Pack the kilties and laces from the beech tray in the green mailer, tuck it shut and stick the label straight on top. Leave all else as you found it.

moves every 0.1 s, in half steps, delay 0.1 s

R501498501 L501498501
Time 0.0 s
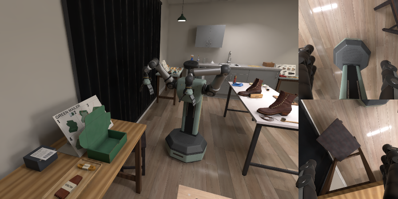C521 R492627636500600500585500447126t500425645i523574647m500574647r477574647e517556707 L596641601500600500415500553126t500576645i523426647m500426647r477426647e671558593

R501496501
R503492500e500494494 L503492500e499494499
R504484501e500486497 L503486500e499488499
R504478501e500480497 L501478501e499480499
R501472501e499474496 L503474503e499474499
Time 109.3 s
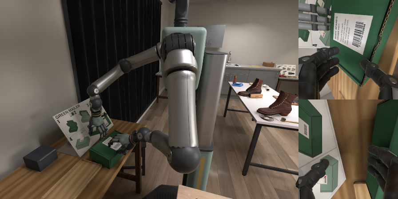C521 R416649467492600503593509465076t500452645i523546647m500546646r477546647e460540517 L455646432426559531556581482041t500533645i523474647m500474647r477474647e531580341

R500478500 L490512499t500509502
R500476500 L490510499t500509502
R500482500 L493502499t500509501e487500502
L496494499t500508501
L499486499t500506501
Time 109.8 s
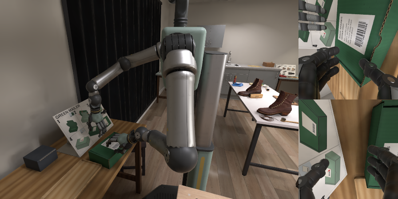C521 R415643468492600503593509465076t500452645i523546647m500546646r477546647e459537519 L452646433426559531557580481040t500532646i523474647m500474647r477474647e529581342

L500480500t500503500
L500474503t500495500
L501474504t500492499
L501484501t500492499
hold
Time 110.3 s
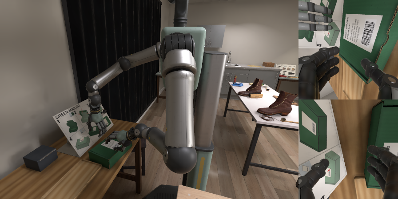C521 R415643467492600503593509465076t500452645i523546647m500546646r477546647e459537519 L452641433426559531556580481041t500533646i523474647m500474647r477474647e529580341

Lt500497499
hold
hold
L503498503
hold
R506500503
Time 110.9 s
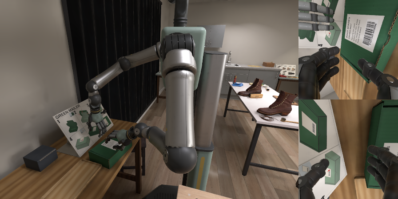C521 R415643467492600503593509465076t500452645i523546647m500546646r477546647e459537519 L451640433425559531556581481036t500528645i523474647m500474647r477474647e529580340

hold
hold
hold
L527506495499506501500
L549512492496510501500
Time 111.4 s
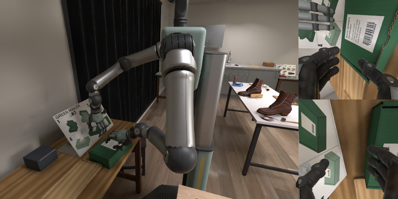C521 R415644468492600503593509465076t500452645i523546647m500546646r477546647e459537519 L452640433425559531556581481036t500528645i523474647m500474647r477474647e529580340

L551522499496510501500
L543532511497508503500
L530544523
L519552532
L506544534
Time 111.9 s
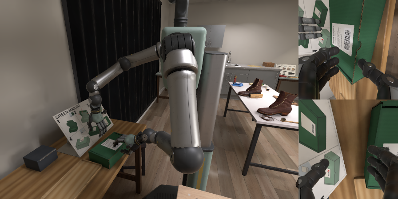C521 R415644468492600503593509465076t500452645i523546647m500546646r477546647e459537519 L463649435427559535553581475036t500528645i523474647m500474647r477474647e534580341

L499532530e489520531
L491516524
L485508522500498500500
L485502522500494500500
L488500524500492500500
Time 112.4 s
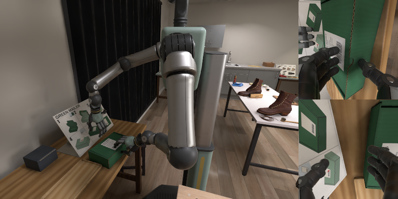C521 R415644468492600503593509465076t500452645i523546647m500546646r477546647e459537519 L460656442426559534553581475036t500528645i523474647m500474647r477474647e533585349

L489498526500490500500
L489498526500490500500
L488498524500492500500
L488498524500492500500
L489498523500490500500t500499500
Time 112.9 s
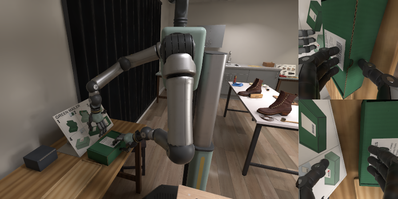C521 R415644468492600503593509465076t500452645i523546647m500546646r477546647e459537519 L457656448424559528555581480036t500528645i523474647m500474647r477474647e533590359

L489498523500490500500
hold
L500498506
hold
hold
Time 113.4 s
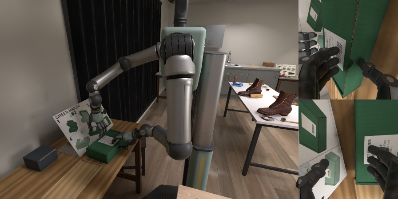C521 R415644468492600503593509465076t500452645i523546647m500546646r477546647e459537519 L455656452423559524556581483036t500528645i523474647m500474647r477474647e534592367

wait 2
L501500501
hold
L501500501
hold
Lt500501500
hold
L504498493500506500500
L508496477500514500500
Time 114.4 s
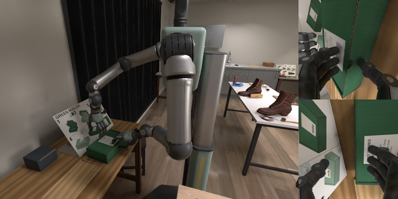C521 R415644468492600503593509465076t500452645i523546647m500546646r477546647e459537519 L455656452423559524556581483036t500528645i523474647m500474647r477474647e534592367

L502494458499516501500
L488496441
R503500500 L476500435e478472440
R503504503 L473502438
R504508507 L474506452
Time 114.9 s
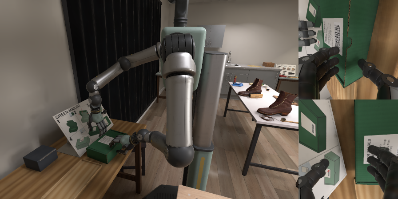C521 R415644468492600503593509465076t500452645i523546647m500546646r477546647e459537519 L453655441425559530554581478036t500528645i523474647m500474647r477474647e530587352

R504512510500502503500 L477514475
R506516511 L483518492
R509518511 L492518500500500500500
R507512510501500501500 L499512501
hold
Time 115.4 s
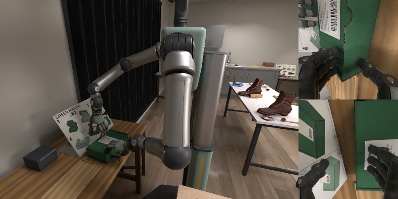C521 R416648470491600503593510464076t500452645i523546647m500546646r477546647e460539520 L447659434425558530554581478037t500528645i523474647m500474647r477474647e527585348

L501508501
R500500500 Lm500502499
hold
Li500503499m500503499r500503499
R501502501
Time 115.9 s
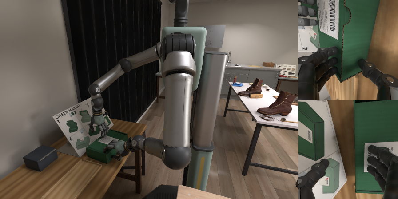C521 R417649470490599504593510464076t500452645i523546647m500546646r477546647e460540520 L447659434424558530554582478038t500528645i523472647m500472647r477472647e527585349

R499506501 Li500504499m500504499
R497510503 Lt500497500i500502500m500502500
R496512504 Lt500494499i500503500m500503500
R510510501
R532510492 Lr500504500
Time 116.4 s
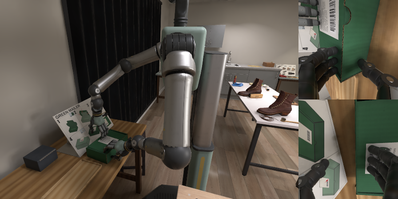C521 R416650470491599504593510464076t500452645i523547646m500546646r477546647e460540519 L447659434424558530554582478037t500527645i523472646m500472647r477472646e527585349

R553510485 Lt500498499
R563510480
R565510479i500506501m500501501r500503500 Lm500503499r500503499
R562508479i500507501m500501501 Lt500501500i500503500m500502500
R563508480i500510501 Li500502500
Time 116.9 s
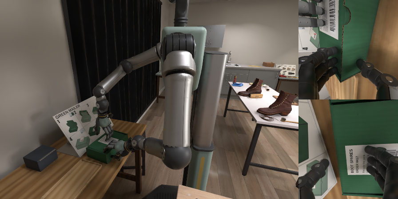C521 R427651466491599504593510464076t500452645i523539646m500546646r477545646e462543522 L447659434424558530554582478035t500524644i523472647m500472647r477472647e527585349

R562510482i500509500 Li500503499m500503499
R542500485i500509500m500505500r500500501 Lt500498500i500505499m500504499r500505499
R507484493i500509500
R463474504i500505500r500499500
R425478514i500498500m500501500
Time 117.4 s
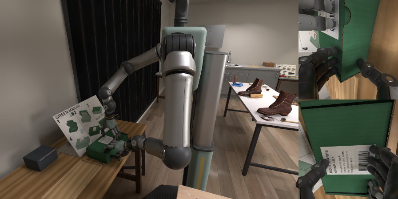C521 R438650462491599504593510464076t500452645i523550647m500546647r477547647e463544523 L447659434424558530554582478035t500525644i523472646m500472646r477472646e527585349

R407492522i500495500m500499500e485476475
R400506526
R425516520 Li500504500
R462520511 Lt500499500r500504500
R504518499 Li500503500
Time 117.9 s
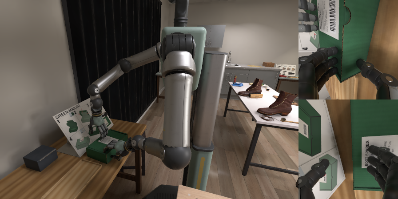C521 R415649467491600504593510464076t500452645i523547647m500546647r477546647e460540516 L447659434424558530554581478035t500525644i523472646m500472646r477472646e527585349

R538510489
R556510482 Lt500500499m500502500r500503500
R562510479 Lt500501500i500502500
R565510479i500505500m500503500r500502500 Lr500502500
R565510479i500506500m500504500 Lt500499500i500504499m500504499r500504499
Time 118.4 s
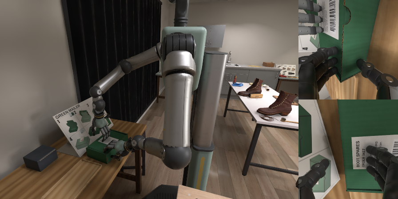C521 R422650464491600504593510464073t500452645i523542646m500543646r477545646e461542517 L447659434424558530554582478036t500525644i523472647m500472646r477472647e527585349

R563510480i500506501m500505501 Lt500498500r500505499
R563508480i500506501r500503501
R553508485i500506501m500505501
R530508492i500506501
Ri500506501m500505500r500502500
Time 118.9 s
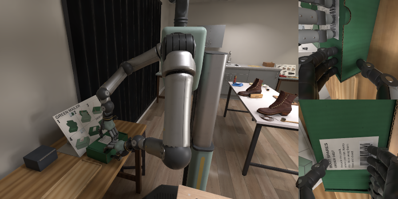C521 R437651458491600503593510464075t500452645i523545646m500545647r477546647e462545519 L447659434424558530554582478035t500525644i523472646m500472646r477472646e527585349

R507508501 Lt500499500m500503500r500503500
Rm500505500 Li500503500
R507496501i500507500 L504498499t500499500i500501500m500501500r500502500
R507476501 L507486498t500499500i500501500m500501500r500501500
R507456510i500503500m500499500r500499500 L514472494t500501500i500499500m500499500r500499500
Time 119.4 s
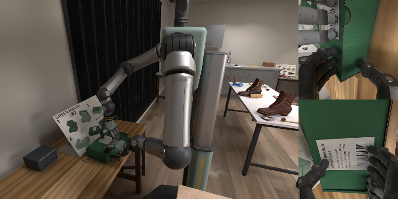C521 R438651458491600504593509464079t500452645i523547647m500549647r477547647e462545519 L447659434425558530554581478035t500525644i523472646m500472646r477472647e527585348

R515448522500502503500i500497500m500497500 L524462487t500505500i500497500m500497500r500497500
R526450542501502504500i500496500 L524458473t500509500i500493500m500493500r500493500
R535454564503500508500i500496500e503466564 L515458456t500512500i500491500m500490500r500491500
R541458578503500508500m500498500e501448571 L507460443t500513500i500489500m500489500r500489500
R544458584504500507500m500499500e507448573 L504460438t500513500i500488500m500488500r500489500
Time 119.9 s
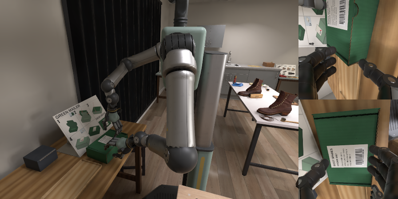C521 R443638467487599505592514464077t500452645i523547647m500547647r477547647e462539530 L451650428425559530554581478047t500531644i523467646m500467646r477467647e530579340

R547458584504500507500e511448569 L503462436i500492500m500492500
R545458583504500507500e514444569 L503460436i500497500m500497500r500496500
R544458584503500506500e524450570 L503468453r500499500
R545458585504500507500 L502484477
R537468566503500506500
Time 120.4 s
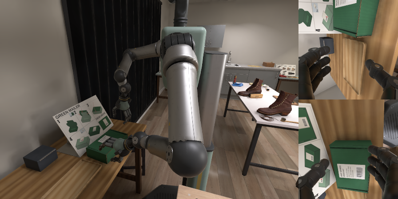C521 R454627489480598507591521464077t500452645i523547647m500546647r477547647e466524550 L451640411425559530554581478070t500544645i523457646m500456646r477457647e529566324

R518486531
hold
hold
L501500499
hold
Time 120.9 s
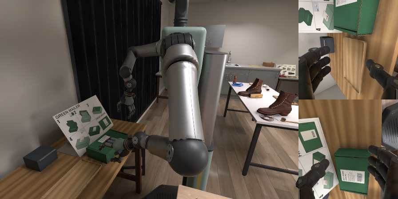C521 R459623498478597508590524465077t500452645i523546647m500546647r477547647e470521558 L451640411425559530554581478070t500544644i523457646m500456646r477457647e529565324

hold
L506498503
hold
hold
hold
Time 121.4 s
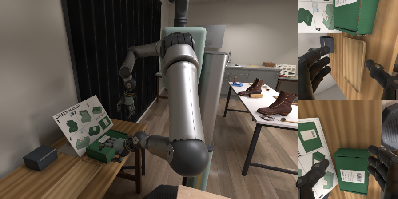C521 R459623498478597508591524465077t500452645i523546647m500546647r477547647e470521558 L452639411425559530554581478070t500544644i523457646m500456646r477457647e529565324

hold
hold
hold
hold
hold
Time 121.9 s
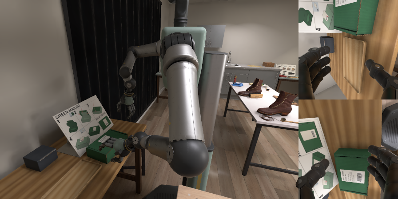C521 R459623498478597508591524465077t500452645i523546647m500546647r477547647e470521558 L452640411425559530554581478070t500544644i523457646m500456646r477457647e529565324

hold
hold
hold
hold
hold
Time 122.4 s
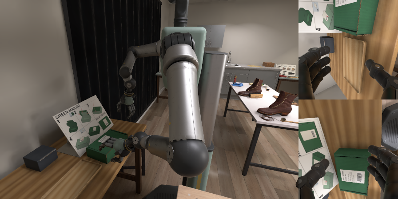C521 R459623498478597508591524465077t500452645i523546647m500546647r477547647e470521558 L452640411425559530554581478070t500544644i523457646m500456646r477457647e529565324

done
